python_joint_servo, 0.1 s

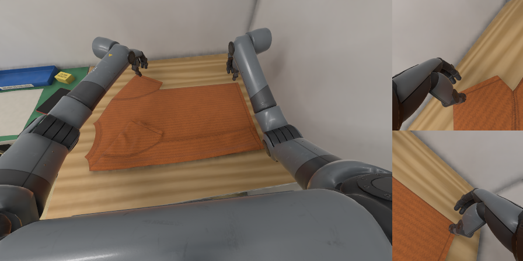R joints 37 16 -5 78 16 -80 8, 699 -243 69, -8 -1 -100, 99 9 -8, 38, tips 17 19 124, 26 74 124, 6 74 124, -15 74 121. L joints 51 32 -37 62 48 -48 6, 783 195 63, 13 -3 -99, -92 36 -13, 36, tips 17 -21 124, 26 -73 125, 6 -73 124, -15 -73 121. Torso joints 625. Base. Camera 117 -7 564, 50 -5 -86, -10 -99 0
right.servo_j([0.645, 0.272, -0.095, 1.359, 0.280, -1.392, 0.136])
right.gripper.move(0.038)
right.move_thumb(0.017, 0.019, 0.124)
right.move_index(0.026, 0.074, 0.124)
right.move_middle(0.006, 0.074, 0.124)
right.move_ring(-0.015, 0.074, 0.121)
left.servo_j([0.889, 0.559, -0.651, 1.078, 0.837, -0.839, 0.102])
left.gripper.move(0.036)
left.move_thumb(0.017, -0.021, 0.124)
left.move_index(0.026, -0.073, 0.125)
left.move_middle(0.006, -0.073, 0.124)
left.move_ring(-0.015, -0.073, 0.121)
torso.move(0.625)
base.move(0.000, 0.000, 0.000)

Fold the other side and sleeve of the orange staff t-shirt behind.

right.servo_j([0.587, 0.271, -0.086, 1.400, 0.265, -1.357, 0.144])
left.servo_j([0.916, 0.548, -0.662, 1.010, 0.920, -0.858, -0.009])
left.gripper.move(0.038)
left.move_thumb(0.017, -0.020, 0.124)
left.move_index(0.026, -0.074, 0.124)
left.move_middle(0.006, -0.074, 0.124)
left.move_ring(-0.015, -0.074, 0.121)
